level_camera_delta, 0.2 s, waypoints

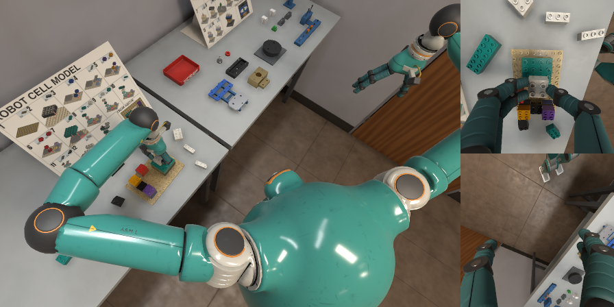R 541 531 511, 0 100 1, -100 0 8, 126, tips 0 -75 146, 12 74 147, -12 74 147. L -159 775 348, 1 100 0, 83 0 -55, 25, tips 0 22 144, 12 -20 146, -12 -20 146. Base. Camera 875, 11 89 44, 99 -12 0

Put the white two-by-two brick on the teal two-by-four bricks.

R500500501 L495509499500498501485t500469485i500525490m500525489 B500500500
